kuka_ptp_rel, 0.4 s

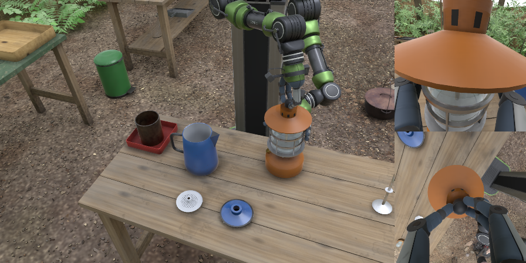R joints -49 34 67 -9 -69 -163, 503 240 308, -11 -7 -99, -83 -54 13, 18, tips 0 -20 144, 12 14 146, -12 16 146. L joints 32 -7 62 90 -83 -31, 498 241 184, 97 -21 -9, -21 -98 0, 126, tips 0 75 145, 12 -74 146, -12 -74 147. Torso joints 824. Base. Camera 1416 343 1002, -67 -33 -66, -35 93 -11

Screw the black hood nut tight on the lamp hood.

R: PTP_REL {A1 -1.81, A2 2.46, A3 -4.33, A4 -15.48, A5 -9.05, A6 33.97}
R: GRIP(2.8)
R: SET_thumb({thumb_x 0.0, thumb_y 3.9, thumb_z -1.9})
R: SET_index({index_x 0.0, index_y -2.7, index_z -0.9})
R: SET_middle({middle_x 0.0, middle_y -2.7, middle_z -1.9})
L: GRIP(125.6)
